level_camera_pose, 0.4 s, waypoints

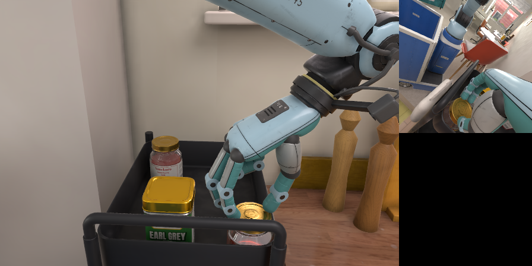R 81 272 382, -2 100 2, -99 -1 -11, 38, tips 12 33 146, 26 87 148, 4 90 149, -12 51 67, -26 50 60. Camera 1069, 0 38 92, 100 0 0
R520568345498600502401499489038t500500500i500500500m500500500r500500500l500500500

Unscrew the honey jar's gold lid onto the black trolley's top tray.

R521575343500600500403500475023t509527491i500482496m503480495r500500501l501500500
